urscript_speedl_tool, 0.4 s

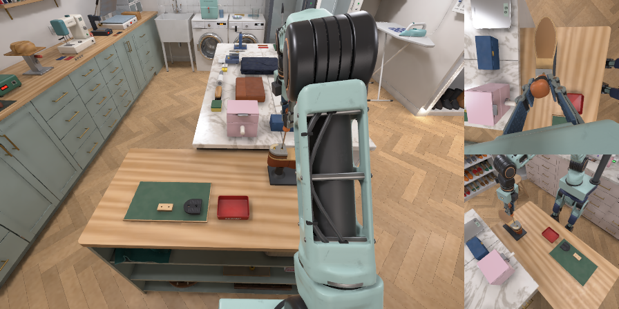R 207 431 634, 19 97 11, 26 6 -96, 31. Base. Camera 765, 0 69 72, 100 0 0

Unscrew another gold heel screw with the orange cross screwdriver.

speedl(in_tool([0.000, 0.004, -0.001, 0.18, -0.03, -0.86]), a=5)
rq_move(255)
set_base([0.000, 0.000, 0.000])
